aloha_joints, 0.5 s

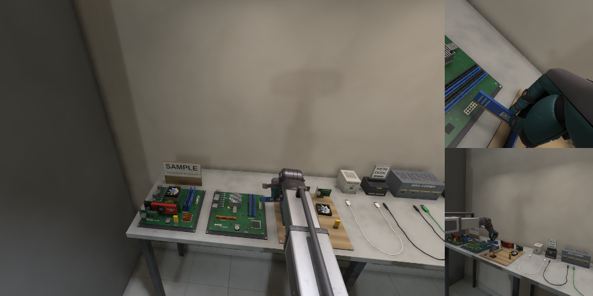R joints 6 91 124 3 -54 -6, 761 -54 88, 0 -1 -100, 100 -2 0, 0, tips 15 42 120, 23 54 121, 6 54 122, -8 28 65, -16 31 56. Torso joints 635. Base. Camera 44 172 782, 85 1 -52, 2 -100 0
[0.107, 1.587, 0.124, 0.050, -0.945, -0.104, 0.00, 0.015, 0.042, 0.120, 0.023, 0.054, 0.121, 0.006, 0.054, 0.122, -0.008, 0.028, 0.065, -0.016, 0.031, 0.056, 0.635, 0.000, 0.000, 0.000]

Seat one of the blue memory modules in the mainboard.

[0.150, 1.574, 0.170, 0.497, -1.145, -0.911, 0.00, 0.025, 0.088, 0.079, 0.016, 0.024, 0.104, 0.004, 0.027, 0.102, -0.008, 0.028, 0.064, -0.016, 0.031, 0.057, 0.635, 0.000, 0.000, 0.000]
